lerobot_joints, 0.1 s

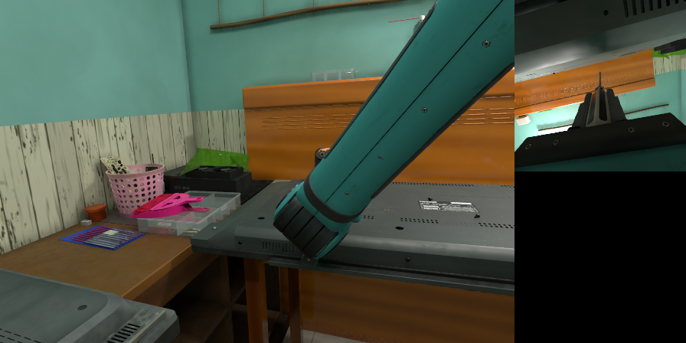R joints -7 5 130 -115 57 140, 738 -89 132, 72 -68 -15, 68 73 0, 25. Camera 216 289 320, 90 -38 -20, -40 -92 -5
{"j1.pos": -6.9, "j2.pos": 5.4, "j3.pos": 130.1, "j4.pos": -114.7, "j5.pos": 56.5, "j6.pos": 140.1, "grip.pos": 22}

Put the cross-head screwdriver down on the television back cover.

{"j1.pos": -5.4, "j2.pos": 8.8, "j3.pos": 132.8, "j4.pos": -121.8, "j5.pos": 62.8, "j6.pos": 148.3, "grip.pos": 0}
